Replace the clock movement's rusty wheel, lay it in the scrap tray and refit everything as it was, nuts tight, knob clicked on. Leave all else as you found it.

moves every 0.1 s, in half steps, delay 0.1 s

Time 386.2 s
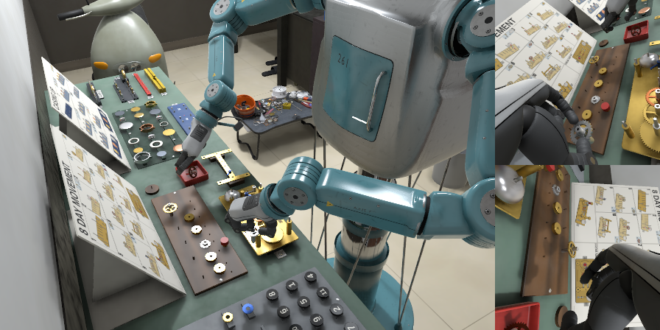C534 R448656471454588510471496404027t516517607i516576607m506543574e482577552 L495645397505599515596500472014t517474607i518435608m506455563e584598358

R481500450492506465500
R481502450491504464500
R483508451491504464500e476466430
R483510451490506466500
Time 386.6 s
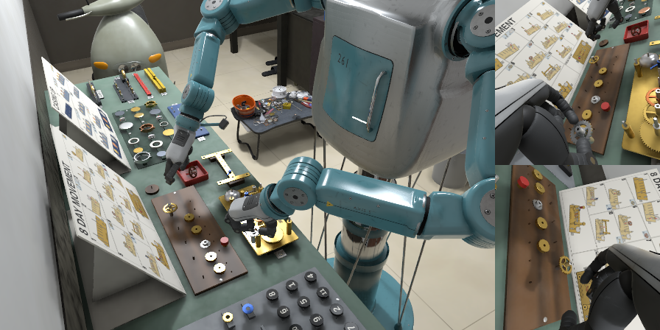C534 R444656460478597506467498405028t516517606i516576607m506543574e476572541 L495645397505599515596500472014t517474607i518435608m506455563e584598358

R484510457491506472500
R482508463492506477500e494494445
R482506466493506478500e503524463
R485510463491506474500e512556469
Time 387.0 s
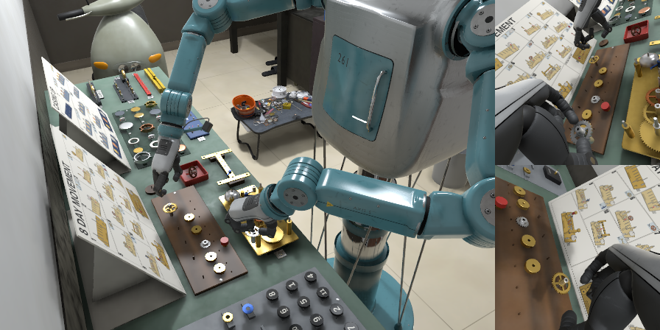C534 R441658451498600500464499407028t516517606i516576607m506543574e473566526 L495645397505599515596500472014t517474607i518435608m506455563e584598358

R487512459489504473500
R495510475494502481500
R498504492497500493500
hold
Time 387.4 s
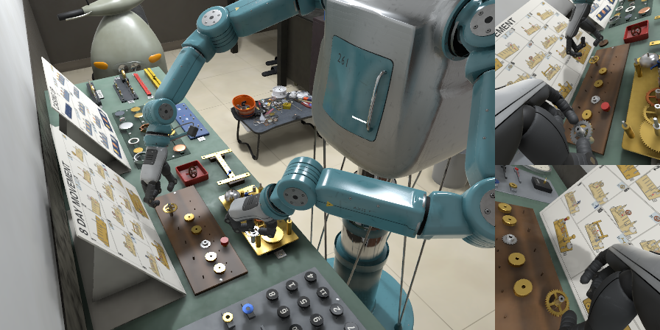C534 R439660444515599494461501408028t516517606i516576607m506543574e476577520 L495645397505599515596500472014t517474607i518435608m506455563e584598358

hold
hold
R509518497
R515536496
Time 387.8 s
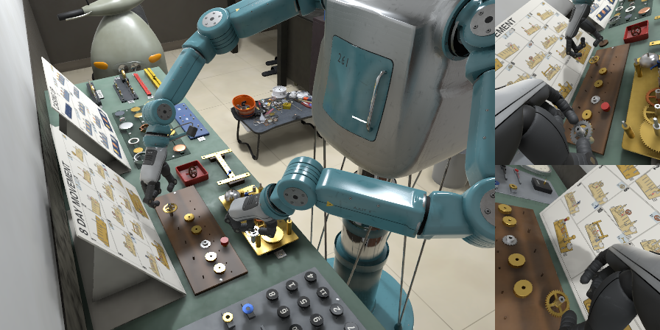C534 R439660444515599494461500408028t516517606i516576607m506543574e476578520 L495645397505599515596500472014t517474607i518435608m506455563e584598358

R514542497
R506534499
R503520499
hold
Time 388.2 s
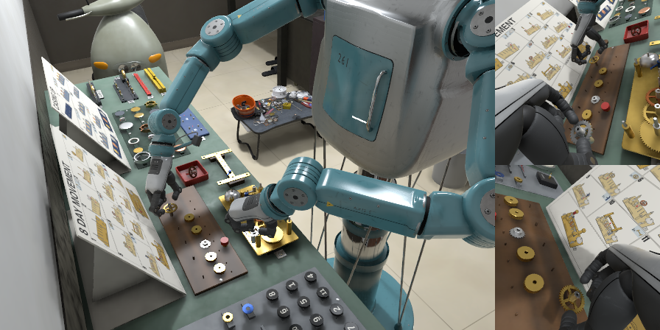C534 R441667443515599494461500408028t516517606i516576607m506543574e478583517 L495645397505599515596500472014t517474607i518435608m506455563e584598358

hold
R497500501t500503500i500498501
R497500501500498500500t500505500i500495501
hold
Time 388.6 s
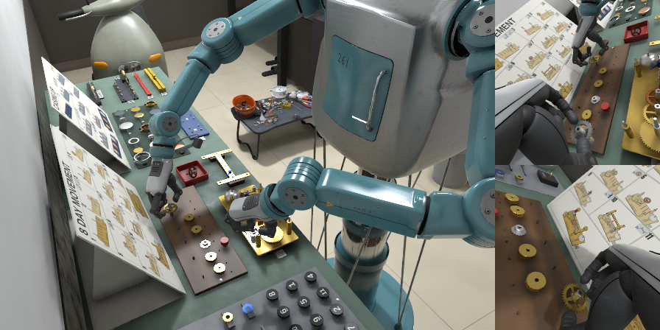C534 R441668443515599494461500408027t516517606i516576607m506543574e479584517 L495645397505599515596500472014t517474607i518435608m506455563e584598358

R500500500500502500500i501495500
Rt501502500i501494500
hold
Rt500496500i501495500
